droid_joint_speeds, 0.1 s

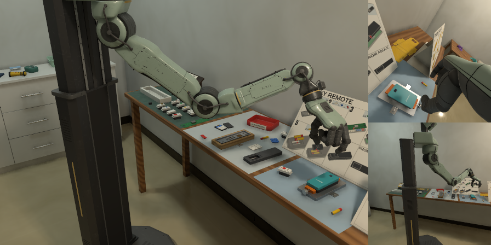R joints -25 45 71 -27 -90 43, 780 231 188, 0 0 -100, 91 -42 0, 39, tips 19 16 140, 20 97 142, 8 52 90, -14 48 80. Torso joints 649. Base. Camera 950 -879 737, -51 76 -40, 83 55 -3

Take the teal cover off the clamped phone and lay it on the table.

[0.00, -0.01, -0.02, 0.00, 0.03, 0.02, 0.65, 0.000, 0.000, 0.000, 0.000, 0.000, 0.000, 0.000, 0.000, 0.000, 0.000, 0.000, 0.000, -0.092, 0.000, 0.000, 0.00]
